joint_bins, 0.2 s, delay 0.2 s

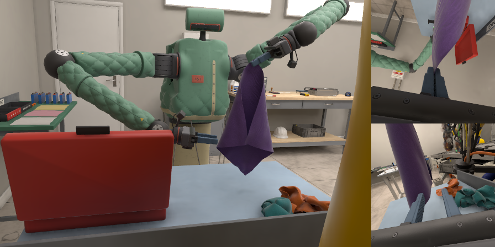R joints 94 59 -122 118 42 26 31, 685 -117 219, 24 97 -8, 97 -24 0, 36. L joints 140 40 -136 115 6 40 -85, 661 29 501, -12 -84 -53, 99 -14 0, 2. Torso joints 757. Base. Camera 1623 -450 504, -95 23 -22, 22 97 4

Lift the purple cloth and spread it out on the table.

127 128 128 128 128 128 127 84 124 130 133 128 121 129 133 1 129 128 128 128
